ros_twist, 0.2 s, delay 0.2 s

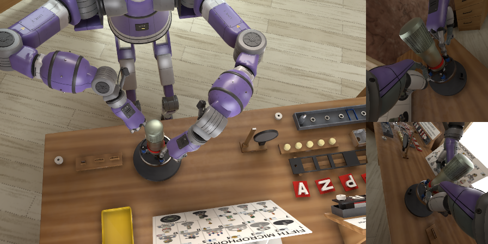R 459 -74 135, -8 -7 -99, 77 63 -10, 0, tips 33 78 95, 29 110 121, 5 40 64, -10 38 59. L 587 65 137, -2 10 -99, -16 98 11, 0, tips 33 -78 94, 29 -110 121, 5 -41 64, -10 -37 59. Base. Camera 988 -22 1147, -45 10 -89, 17 99 3

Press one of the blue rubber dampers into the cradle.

right_twist: {linear: {x: 0.008, y: -0.005, z: 0.104}, angular: {x: 0.01, y: 0.00, z: -0.56}}
right_gripper: {position: 0.000}
right_thumb: {thumb_x: 0.000, thumb_y: 0.000, thumb_z: 0.000}
right_index: {index_x: 0.000, index_y: 0.000, index_z: 0.000}
right_middle: {middle_x: 0.000, middle_y: 0.000, middle_z: 0.000}
right_ring: {ring_x: 0.000, ring_y: 0.000, ring_z: 0.000}
left_twist: {linear: {x: -0.021, y: -0.001, z: 0.092}, angular: {x: -0.01, y: -0.01, z: 0.53}}
left_gripper: {position: 0.000}
left_thumb: {thumb_x: 0.000, thumb_y: 0.000, thumb_z: 0.000}
left_index: {index_x: 0.000, index_y: 0.000, index_z: 0.000}
left_middle: {middle_x: 0.000, middle_y: 0.000, middle_z: 0.000}
left_ring: {ring_x: 0.000, ring_y: 0.000, ring_z: 0.000}
cmd_vel: {linear: {x: 0.000, y: 0.000}, angular: {z: 0.00}}
